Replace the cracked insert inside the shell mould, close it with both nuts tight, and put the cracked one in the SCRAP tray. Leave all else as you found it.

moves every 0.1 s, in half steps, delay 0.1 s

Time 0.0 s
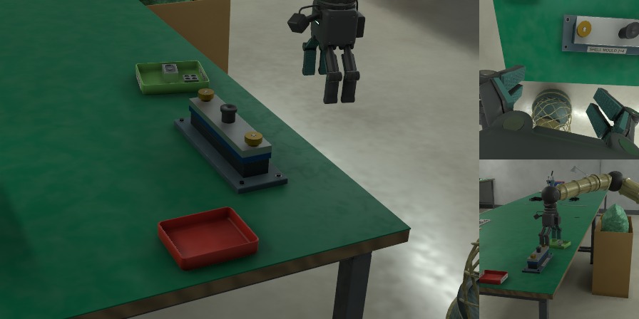C528 R544633565500600500479500598112e565565682

hold
B505500500
B518500500
B533500500
B541500500
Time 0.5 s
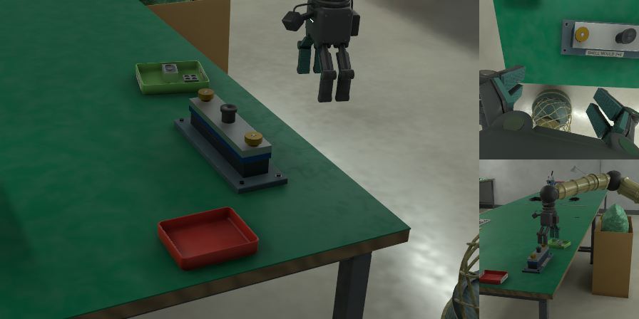C528 R539632564499600500479500598112e562565682

B539500500
B529500500
hold
hold
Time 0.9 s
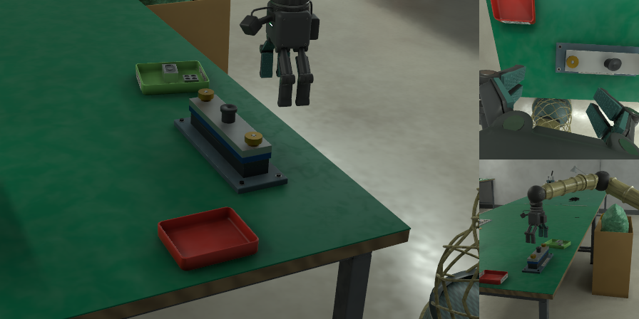C528 R524633561500600500479500598112e547565678

hold
hold
hold
hold
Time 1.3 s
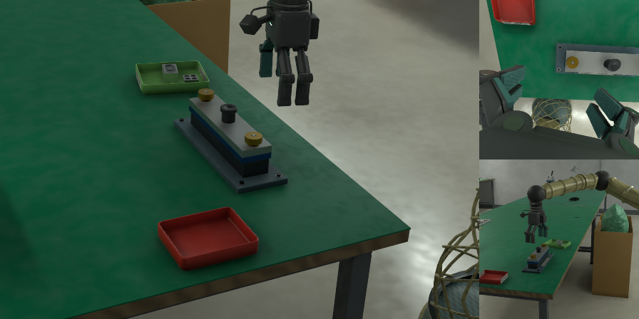C528 R525633560500600500479500598112e546565678

hold
R494500502500538500493
R488502503500578500485
R486500505500596500500
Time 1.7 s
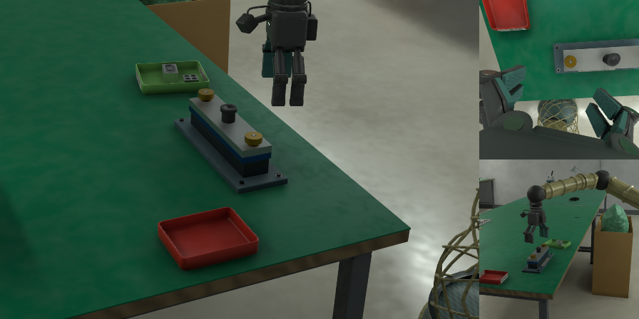C528 R523633561500600500507500600097e547563678

R486498505500602500492
R484498505500604500500
R486500505500604500492
R486500505500604500500
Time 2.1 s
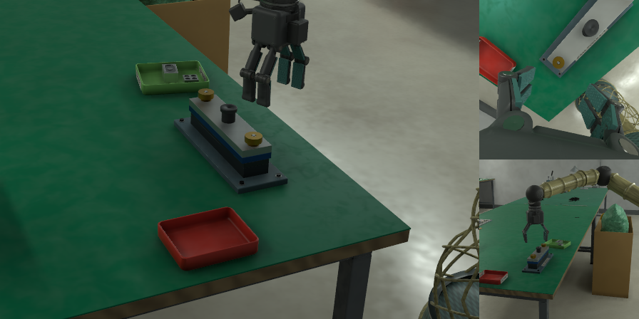C528 R521633562500600500568500573086e549558677

R484498505500602500492
R484498505500604500500
R486500505500604500492e523460486
R486500505500604500500
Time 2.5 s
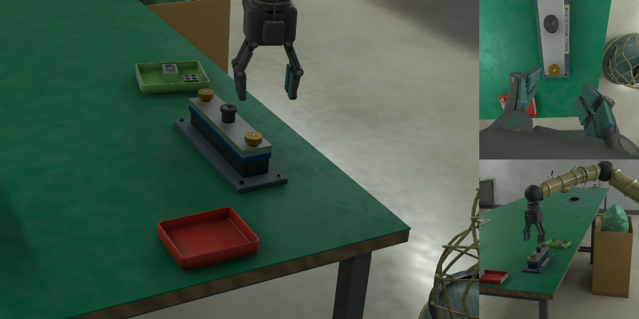C528 R517633564500600500600500493066e554548674

R486500505500604502495
R488504505500604502500
R492506503500604500500
R496510500500604500500
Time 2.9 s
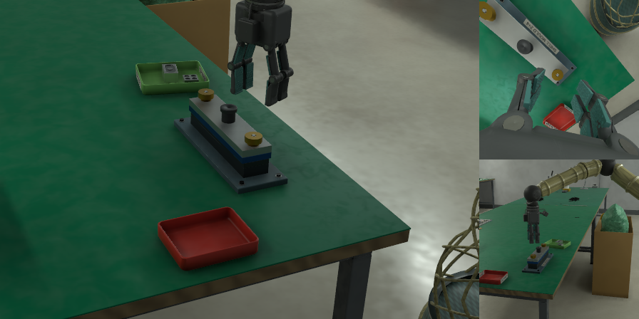C528 R515634565500600500573500431060e558543671

R498514500500604500496e531462465
R500514500500604500500e535460461
R502514500500604500500
R500516500502604500500
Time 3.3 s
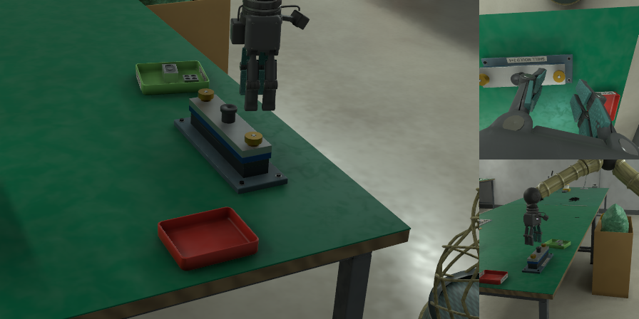C528 R514637565500600499502499400056e564535664

R500516500502604500496
R502516498500604502500
R500514500500600502500
R500514500500588500500e514490477
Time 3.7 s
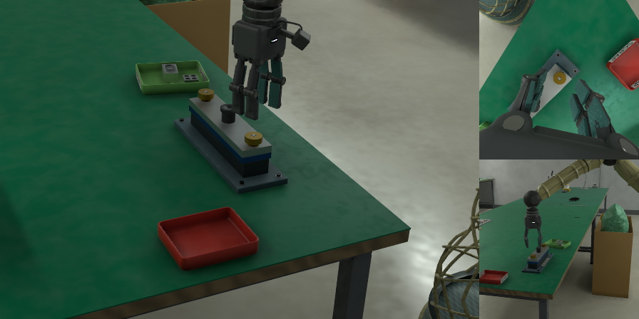C528 R514641565500600500424500435052e573527653

R500512500500572500500e490508503
R500508502500546500500e483514515
R500502500500520500497e485512513
R502498498500506500497e487510513
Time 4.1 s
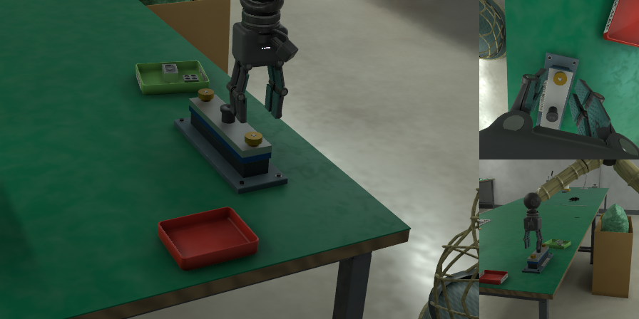C528 R514643565500600500406500466052e572528653

Re489510511
R500502502
hold
hold
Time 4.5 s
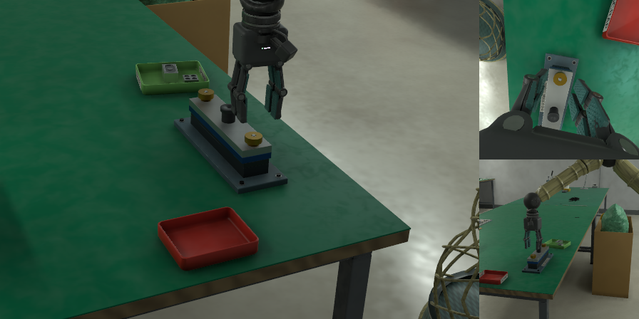C528 R514643565500600500405500467049e570530656

hold
hold
R500520498500500500497
R500538498500500500493
R498548498
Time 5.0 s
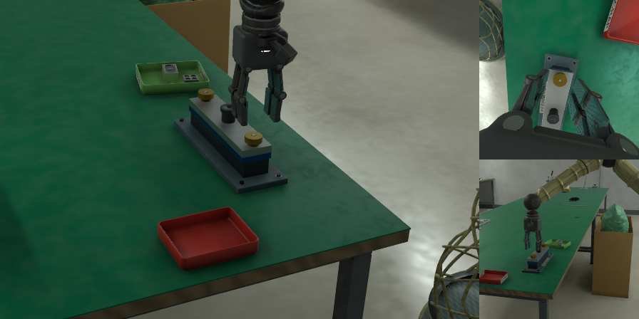C528 R514645565500600500405500467043e569531655

R498544498
R500536500
R500528500
R500516500
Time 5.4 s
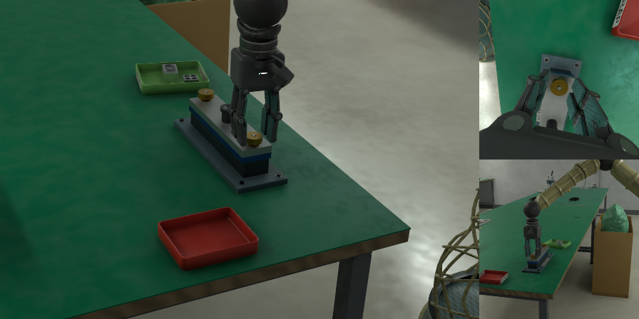C528 R513654564500600500405500467043e566535653

hold
hold
R502498500500500500460
R502500500500500500460
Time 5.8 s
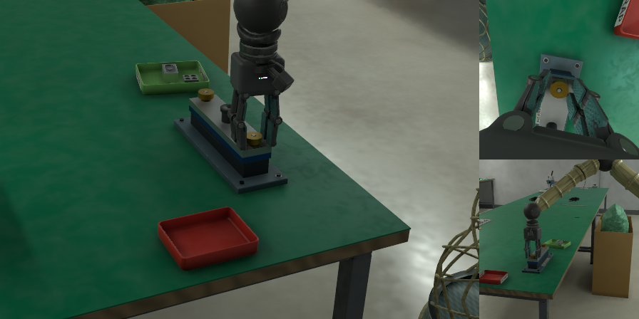C528 R514656565500600500406500467042e566536653

R500500500500500500462
hold
hold
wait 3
R500500500500470500500
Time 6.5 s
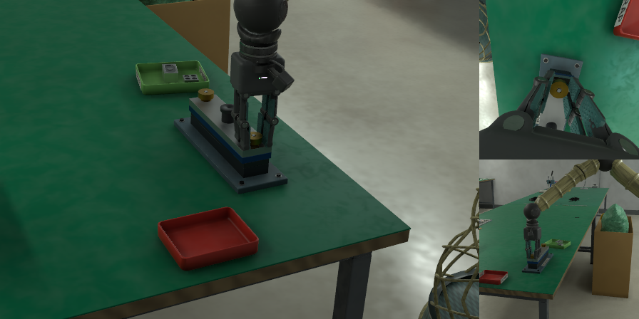C528 R513656564500600500406500467028e566535653

R500500500500438500500
R500500500500412500500
R500498500500398500500
R500498500500390498500
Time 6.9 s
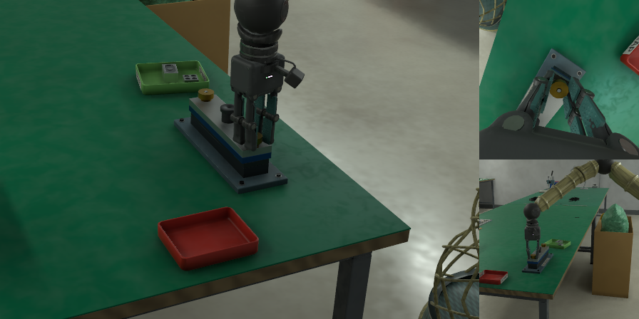C528 R514656564499600500433500426028e562540657

R500498500500390498500
R500498500500390498500
R500498500500388498500
R500498500500390498500e476540526
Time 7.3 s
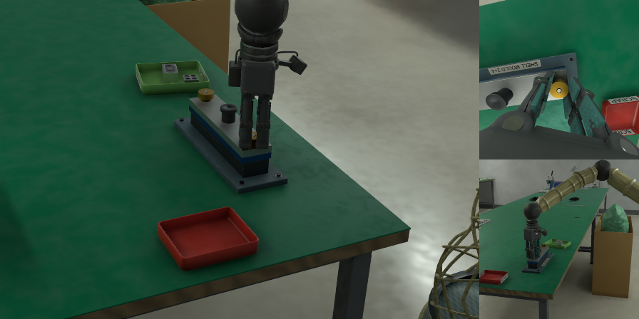C528 R514656564499600500510500401028e554549666

R500498500500390498500
R500498500500392498500
R500498500500394498500
R500496500500396500500
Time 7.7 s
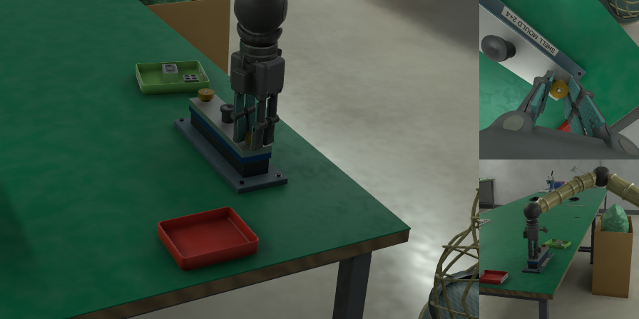C528 R514656564500600500580500440028e549558672

R500496500498396500500
R500496500500396498500
R500496500500394498500
R500496500500394498500
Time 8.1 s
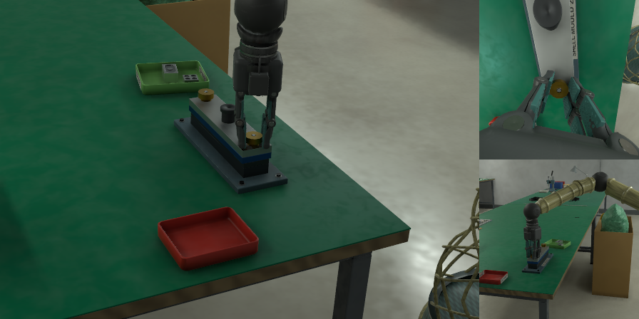C528 R514656564500600500599500514028e546566675

R500496500500396498500
R500496500500396498500
R500496500500394498500
R500496500500396498500
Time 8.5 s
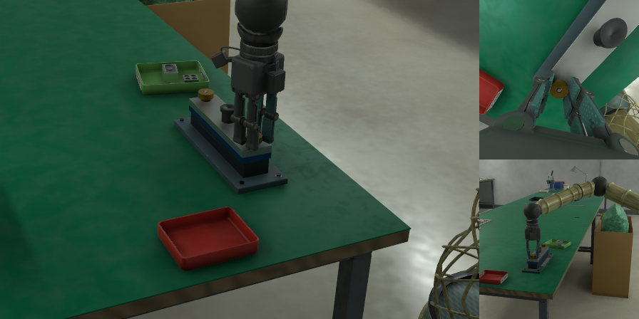C528 R514656564499600500551500586028e543575678

R500496500500396498500
R500496500500396498500
R502496500500394498500
R502496500500400500500
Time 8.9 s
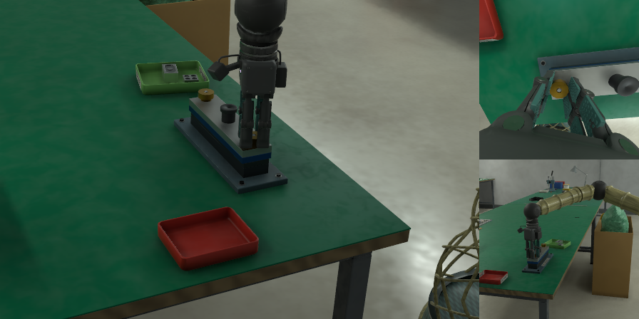C528 R514656564500600500484500599028e541579679

R502496500500412500500
R500496500500434500500
R500496500500466500500
hold
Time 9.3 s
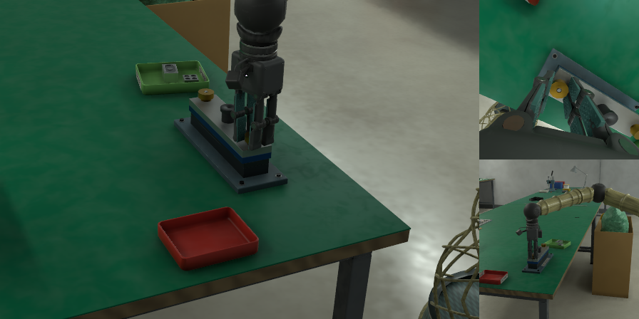C528 R514656564500600500433500574028e540583680

hold
R500496500500502500514
hold
hold
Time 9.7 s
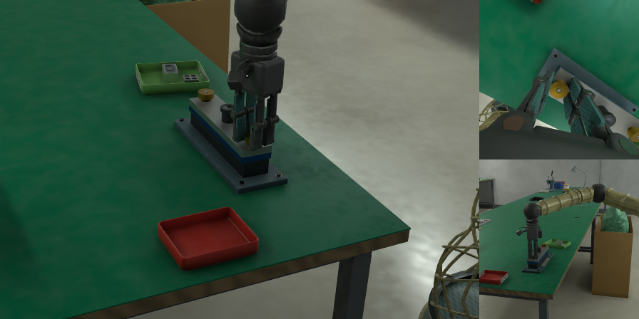C528 R513656564500600500432500573038e540584680

hold
R502502500
R502500500500524500500
R502500500500556500500
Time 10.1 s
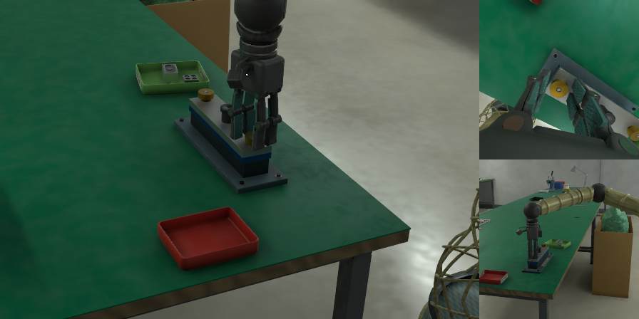C528 R514655564500600500434500575043e540583680

R502500500500580500500
R500498500500596500500
R500498500502604500500
R500500500500604500500
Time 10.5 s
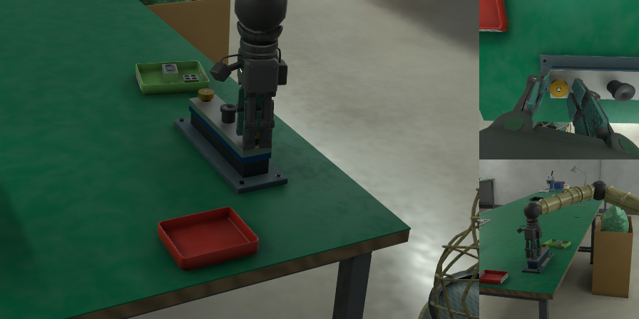C528 R514655565500600500491500600042e541580680

R500498498500604500500
R502498500500604500500
R502500500500606500500
R500498498500606500500
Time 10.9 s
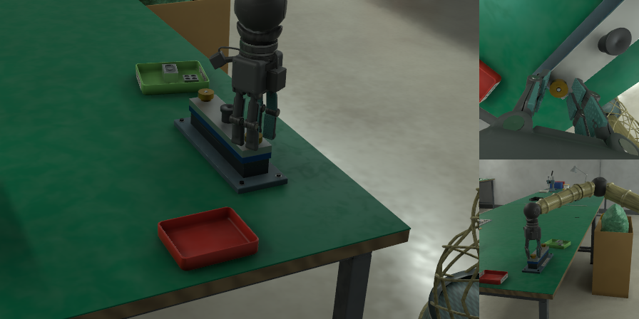C528 R514655564500600500572500570043e543572678

R500500500500604500500
R500498500500604500500
R500500500500606500500
R500498500500606500500
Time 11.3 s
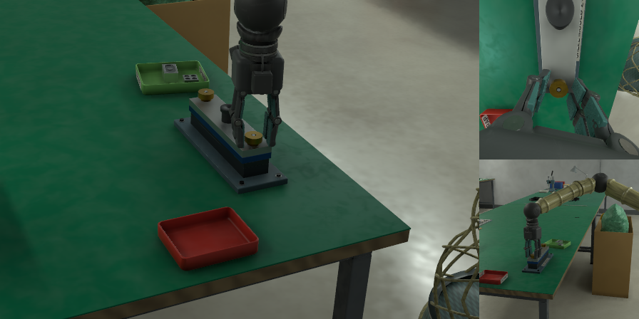C528 R514655564500600500600500507043e545568676

R502498500500604500500
R502498500500604500500
R500500500500604500500e520458478
R500500500502606500500
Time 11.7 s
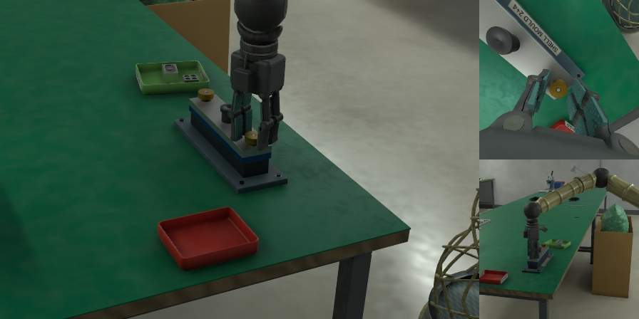C528 R514655565500600499568499427043e549558672

R502498498502608500500
R500498500500610502500
R500500500500610502500
R500500500500610500500
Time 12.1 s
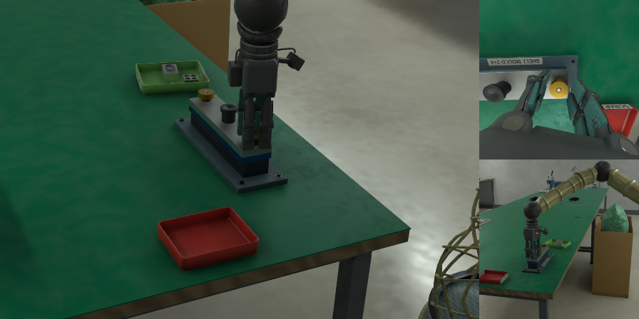C528 R514655564500600500503500400043e553551668

R500498498500610500500
R500498500500610500500
R502498500502606500500e537456457
R500500500502594500500
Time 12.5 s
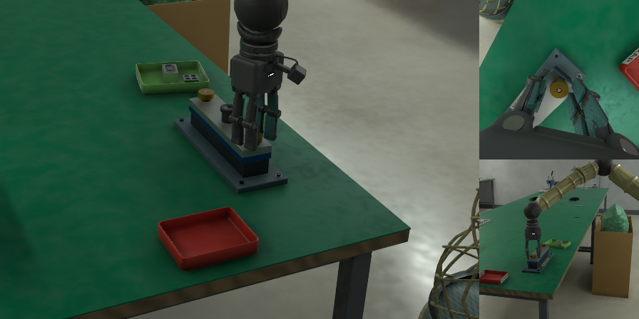C528 R514655564500600500428500430043e559542661

R500500500500572502500
R500500500500540500500
R500498500
hold
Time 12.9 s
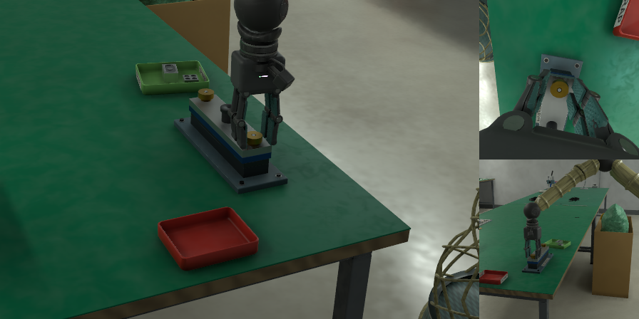C528 R514655564500600500405500468042e565536654

R502500500500500500460
R502500500500500500460
R500500500500498500460
hold
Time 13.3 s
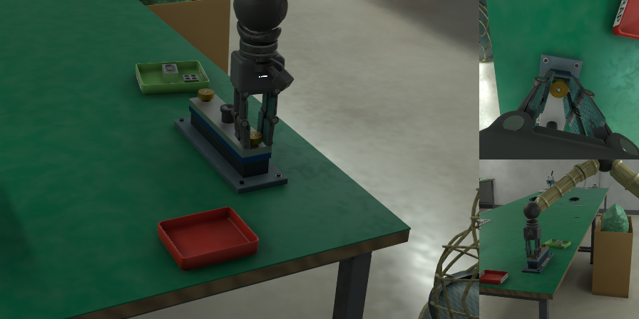C528 R513655564500600500405500468029e565536654

R502500500500494500500
R502500500500466500500
R502500500500436500500
R502500500500412500500
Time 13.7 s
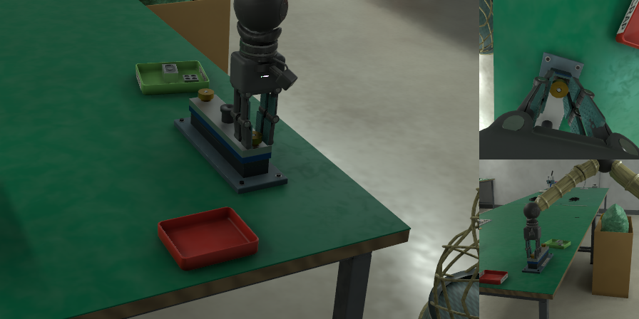C528 R514655564500600500412500452028e564537655

R502500500500396500500
R502498500500390498500
R502498500498388498500e469542537
R502498500500388498500
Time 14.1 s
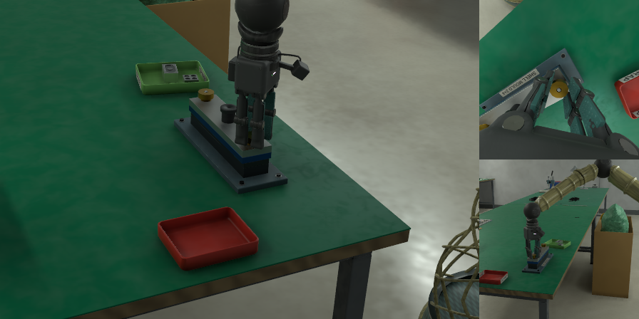C528 R514655564499600500471500404028e557545663

R502498500500390498500
R502498500500390498500
R502498500500390498500
R502498498500394498500
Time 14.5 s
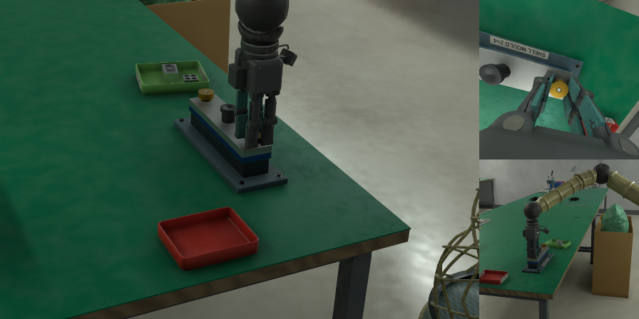C528 R514655564499600500552501414028e551554670

R502498498500394498500
R502498498500394498500
R502498498500396498500
R502498498500396498500
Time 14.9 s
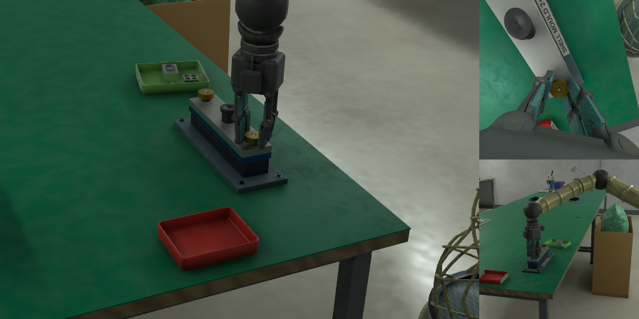C528 R514655564499600500599501487028e546565675

R502498498500396498500
R502498498500394498500
R502498498500394498500
R504496498500396496500
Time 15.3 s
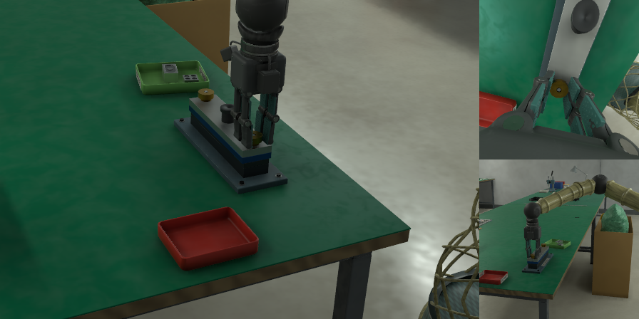C528 R514655564499600500584501554028e544570677

R504496498500396496500
R504496498500394498500
R504496498500394498500
R504496498500396498500
